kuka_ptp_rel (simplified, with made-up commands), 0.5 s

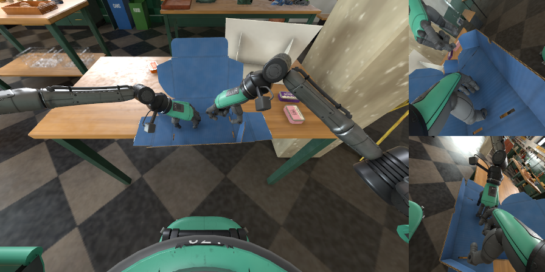R joints 55 40 -44 111 75 -80 -20, 460 -70 904, -1 -4 -100, 29 96 -5, 29, tips 16 17 107, 16 77 107, 6 43 74, -10 40 66, -22 39 59. L joints 98 46 -111 99 105 -32 -50, 514 74 819, 23 -1 -97, -6 100 -2, 49, tips 16 -15 124, 20 -78 126, 4 -79 125, -12 -80 121, -28 -82 109. Torso joints 224. Base. Head 0 46. Camera 142 0 1264, 58 0 -81, 0 -100 0

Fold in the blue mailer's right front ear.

R: PTP_REL {A1 -28.32, A2 19.09, A3 9.50, A4 22.16, A5 -15.50, A6 29.19, A7 19.40}
L: PTP_REL {A1 -0.23, A2 -0.01, A3 0.18, A4 -0.31, A5 0.35, A6 -0.11, A7 -0.49}
L: GRIP(47.6)
L: SET_thumb({thumb_x -1.4, thumb_y 0.7, thumb_z -0.3})
L: SET_index({index_x 0.3, index_y -1.2, index_z -0.7})
